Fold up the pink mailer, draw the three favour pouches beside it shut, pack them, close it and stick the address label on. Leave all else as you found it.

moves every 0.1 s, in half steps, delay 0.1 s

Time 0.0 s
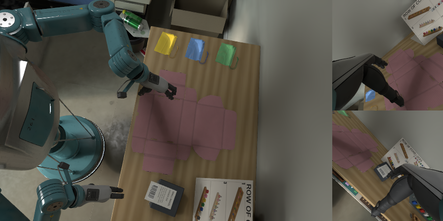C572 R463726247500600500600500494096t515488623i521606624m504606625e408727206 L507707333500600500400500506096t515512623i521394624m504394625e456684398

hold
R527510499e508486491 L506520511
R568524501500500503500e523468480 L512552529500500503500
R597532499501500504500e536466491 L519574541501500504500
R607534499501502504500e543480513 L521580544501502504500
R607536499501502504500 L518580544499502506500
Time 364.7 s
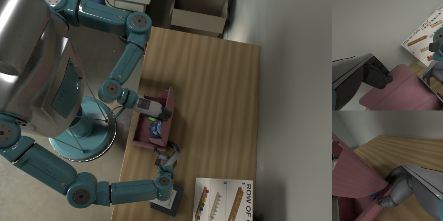C572 R517762294454560566589530535056t515511624i521582625m504582625e447718248 L513714312553584489418554517000t515455621i516444624m504443624e489692392

L482540506495498466500
L486546505495498466500i504519492e493524485
L492552506495498466500
Rt500501500 L497554502494500469500e490542487
L498556497494502469500e487558490
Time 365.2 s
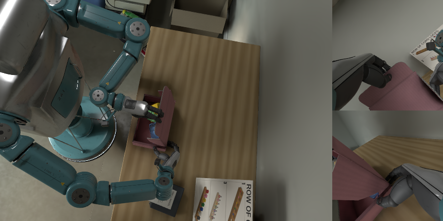C572 R517762294454560565589530535056t514512624i521583625m504582625e447718249 L508718313577561484440579512000t517449618i529441626m504439625e487696389

Rt501500500 L501560494497502470500t502487494i489520491m500513495e484566492
Ri500497500 L505564494500502470500e481566495
Ri500497500 L508564494500500477500e479564499
Ri500497501 L506562498499500486500t503486493i496517493m501510496e478562504
L504550499t502493497i500506499m501504499e482548509
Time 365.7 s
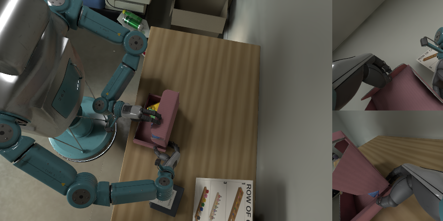C572 R517762294454560566589530535057t515511624i521583625m504582625e447718248 L508728313591536481464593507001t514455621i523439626m503438626e483711387

L503538500505500506500t501496498i501499500m501501500e488532511
L503528500504500512500t501496498i501500500m500501500e491524512
Ri500497500 L500522500503500510500t500496498i501502499m500502499e494520512
Ri500497500 L498518501503500510500t500497498i501503499e493518510
L498518501t500503499i501501498m500502498e493518510
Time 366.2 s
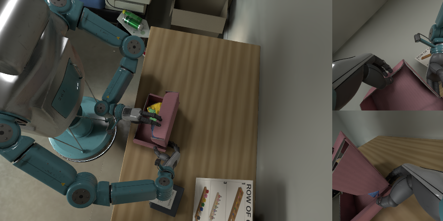C572 R517762294454560566589530535056t515511624i521583626m504582625e447718248 L507734313592535481465594507014t514459623i525431628m503430627e480719389

Ri500497500 L498516501503500508500t501513501i498499498m501498498e493518510
L498512501503500508500t500511502i496503498m501501498e493518510
L498498501502500509500t500513502i496500498m501497498e497512512
L497484502503500510500t500514501i496495498m501491498
Ri500497499 L497476502503500510500t500515501i497489499m501487500
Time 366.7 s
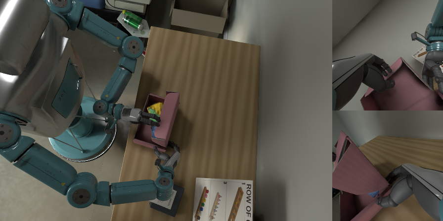C572 R517762294454560566589530535056t515511624i521582626m504582625e447718248 L506736313589541481460591508025t515470623i523430625m504430625e479723391

L494474502503500510500t500511501i496490499m500492501
L494474502502500509500i497493499m500499501
L494474502502500509500i498497500
L496474501503500510500i501501501m500503501
Ri500499500 L496470501504500512500i502503502
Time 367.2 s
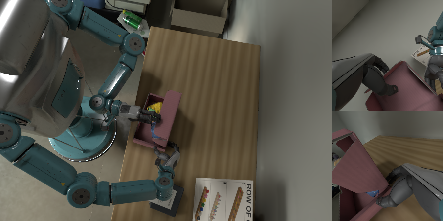C572 R517762294454560566589530535055t515511624i521581625m504582625e447718248 L504730314585549482452587510052t515485625i518417624m504419625e480721392

L502458499505500519500i502504501m500502500
Ri500500501 L508444497505498529500m500502500
L509442496507498535500i501501500m500501500
Ri500501500 L511446494508500537500m500499500e511466484
Ri500501500 L515454493508502537500m500499500
